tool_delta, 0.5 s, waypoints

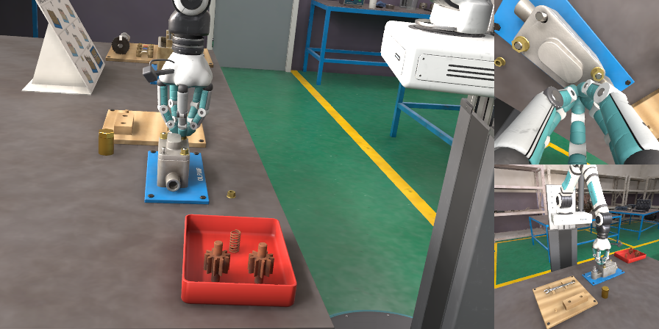R -95 345 1104, 0 100 0, 1 0 100, 5, tips 0 -8 148, 12 -3 148, 8 9 150, -5 10 151, -9 -1 148. Camera 441, 3 35 94, 100 -9 0

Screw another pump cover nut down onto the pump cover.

R499500509500500619495t500509494i487503493m489487493r509485493l511502493
